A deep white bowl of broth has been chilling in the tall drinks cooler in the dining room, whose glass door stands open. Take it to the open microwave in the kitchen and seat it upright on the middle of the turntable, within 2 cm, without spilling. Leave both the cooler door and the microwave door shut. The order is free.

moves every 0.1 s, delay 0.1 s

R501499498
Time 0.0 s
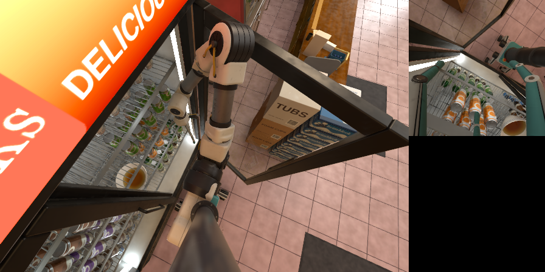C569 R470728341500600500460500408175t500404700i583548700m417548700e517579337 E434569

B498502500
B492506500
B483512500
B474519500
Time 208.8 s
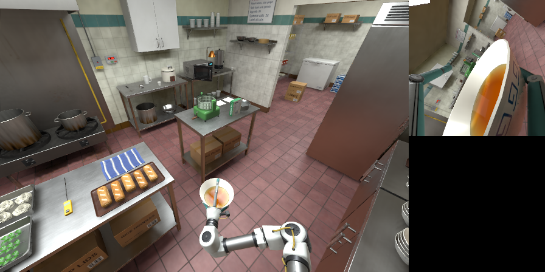C537 R518711393519505598499600496139t500424699i566538699m434538699e591685314 E500536

B504499499
Ri496496501m506497501 B505498499
B506498498
B507497498
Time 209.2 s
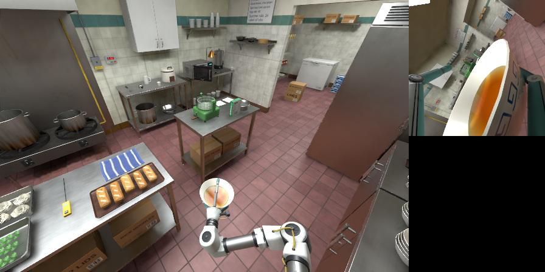C536 R519711393519504598499600496139t500424699i566538699m434538699e591685314 E500536

Rm505496501 B508497498
B509497498
B510497498
Ri495496501m505495501 B510497498
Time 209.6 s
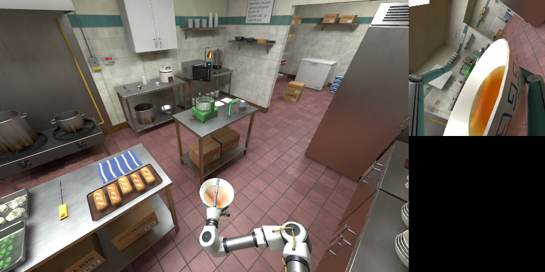C537 R519711393519505598499600496139t500424699i566538699m434539699e591685314 E500536

B510497498
B510497498
B510497498
B509497498
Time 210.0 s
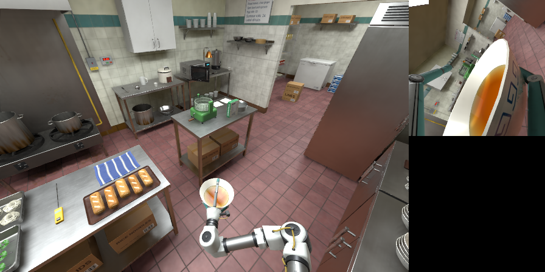C537 R519711393519505598499600496139t500424699i566538699m434538699e591685314 E500536

B508497498
B507497498
B507498498
B506498498
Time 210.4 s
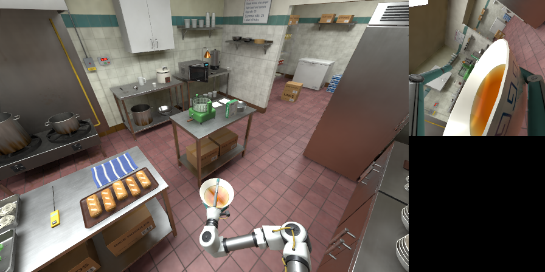C537 R519711393519505598499600496139t500424699i566538699m434538699e591685314 E500536

B504499499
B503499500
hold
Rm505496502
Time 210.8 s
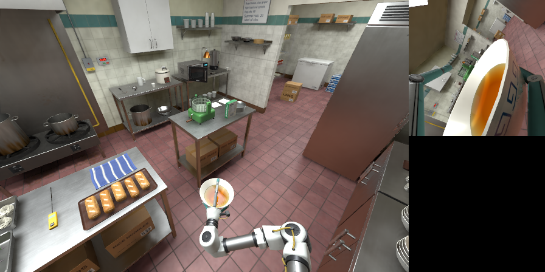C536 R519711393519504598499600496139t500424699i566538699m434538699e591685314 E500536

hold
Ri496497501
B501500499
hold
